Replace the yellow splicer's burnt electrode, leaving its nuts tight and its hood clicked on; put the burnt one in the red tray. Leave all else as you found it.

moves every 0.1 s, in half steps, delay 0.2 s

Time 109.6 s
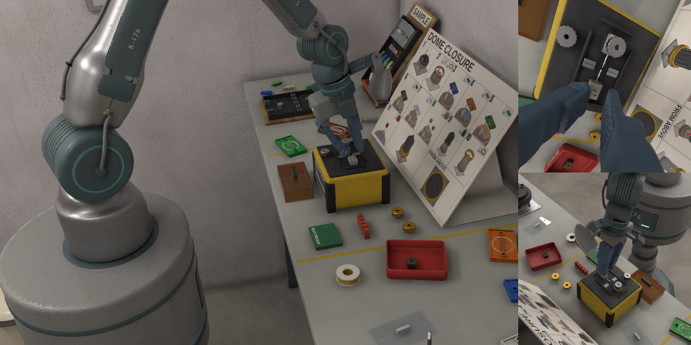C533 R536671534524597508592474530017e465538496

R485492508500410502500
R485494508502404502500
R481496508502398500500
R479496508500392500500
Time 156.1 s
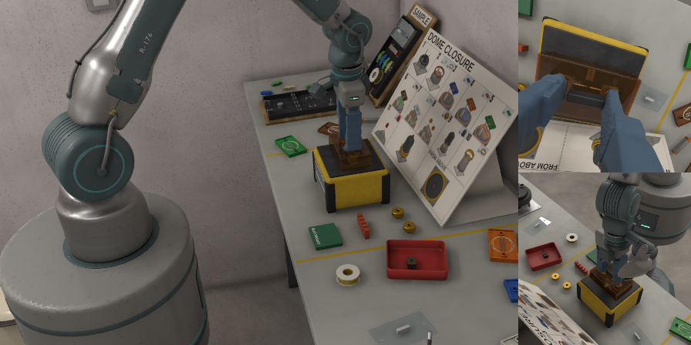C533 R533671546499600510487490599044e472544501

R498466500
R496448498500500500510
R485422490
R472406481500500500523
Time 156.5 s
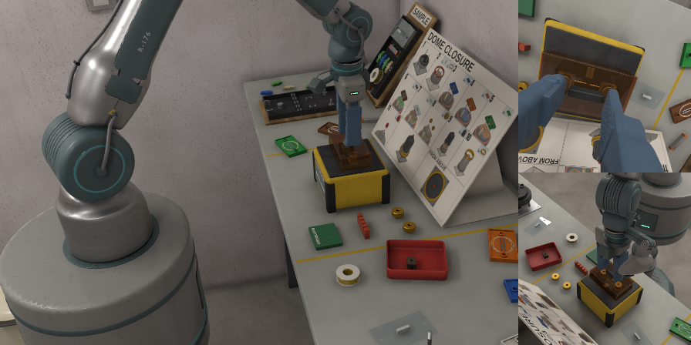C533 R533666546499599510487490599044e471543500

R455408469
R446426461500500500514
R452450466
R465470476
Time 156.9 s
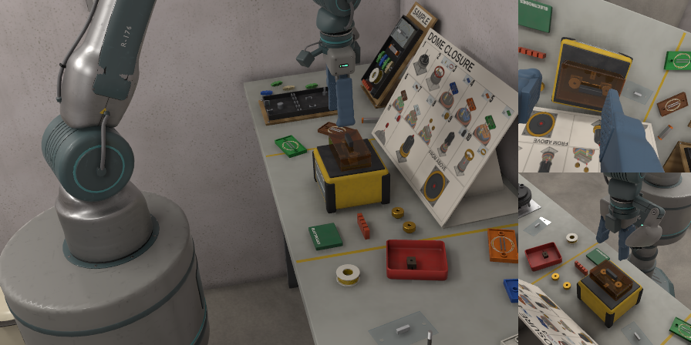C533 R526649541499599510487490599071e460535494

R482488486
hold
hold
hold
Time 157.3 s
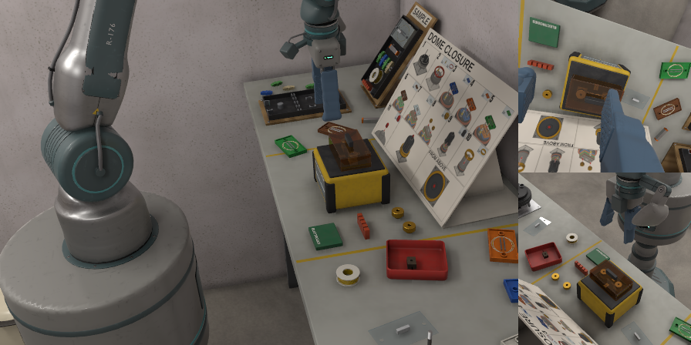C533 R520644537499599510487490599071e452530489

hold
hold
hold
hold
